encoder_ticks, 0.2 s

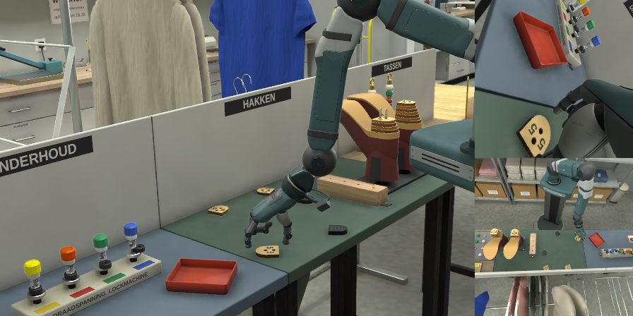R joints -56 56 116 -32 -26, 349 420 831, 27 -6 -96, 25 97 0, 49, tips 15 3 124, 15 91 125, 6 43 74. Torso joints 738. Base. Camera -924 1005 1440, 89 -36 -28, -39 -92 -4
1416,2684,3370,1681,1756,49,15,3,124,15,91,125,6,43,74,738,0,0,2048

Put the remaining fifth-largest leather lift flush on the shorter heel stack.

1416,2702,3358,1675,1757,40,15,9,124,15,85,125,6,43,73,738,0,0,2048
